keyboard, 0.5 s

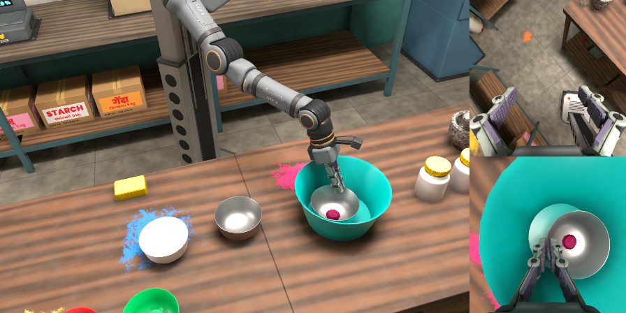R 229 847 792, 31 91 -27, -42 -13 -90, 6. L 322 441 1544, 41 91 -8, -41 11 -90, 106. Camera 913, -5 67 74, 100 8 0

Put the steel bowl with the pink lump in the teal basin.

R> w1 z24
